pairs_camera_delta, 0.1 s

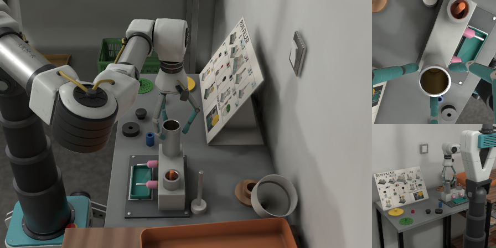R -41 14 1188, -3 77 64, -100 -8 6, 61, tips 0 -37 200, 32 18 199, -32 19 199. Camera 897, 3 -77 -64

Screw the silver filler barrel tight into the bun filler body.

position x=+0 y=+0 z=+0 rotation rx=+1.4 ry=-31.0 rz=-26.0 grip=-3 thumb thumb_x=+0 thumb_y=+3 thumb_z=+0 index index_x=-2 index_y=-1 index_z=+0 middle middle_x=+2 middle_y=-2 middle_z=+0
